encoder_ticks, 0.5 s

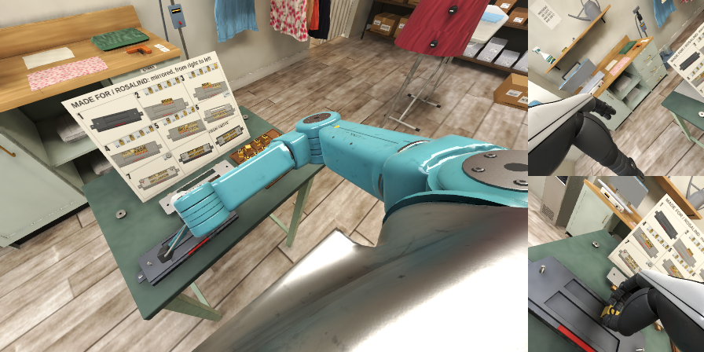R joints 67 26 -90 122 23 -93 89, 412 -42 38, 2 0 -100, 100 7 2, 14, tips 15 32 124, 24 61 125, 6 61 125. L joints 104 56 -51 94 75 -105 30, 504 353 420, 0 0 -100, -100 0 0, 96, tips 15 12 123, 21 -106 124, 4 -106 125. Torso joints 331. Base. Head -38 52. Camera 119 -46 520, 49 -38 -79, -61 -79 0
2809,2339,1024,3432,2308,988,3065,14,15,32,124,24,61,125,6,61,125,3233,2689,1471,3116,2900,853,2390,96,15,12,123,21,-106,124,4,-106,125,331,0,0,2048,1618,2639

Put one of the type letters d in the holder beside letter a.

2826,2353,1049,3462,2338,968,3054,23,15,27,124,24,66,126,6,66,125,3233,2689,1471,3116,2900,853,2391,96,15,12,123,21,-106,124,4,-106,125,331,0,0,2048,1619,2638
